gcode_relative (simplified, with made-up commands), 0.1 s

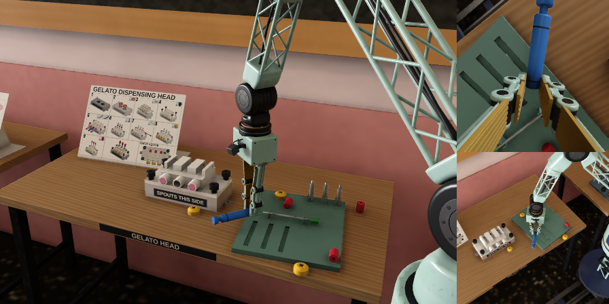R 542 -393 90, -1 -1 -100, 72 -69 0, 22. Base. Camera 206 712 765, 32 -86 -40, -93 -36 2

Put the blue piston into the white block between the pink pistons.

G91 G1 X15.1 Y5.9 Z2.6 A0.0 B0.1 C-7.4 S12.5
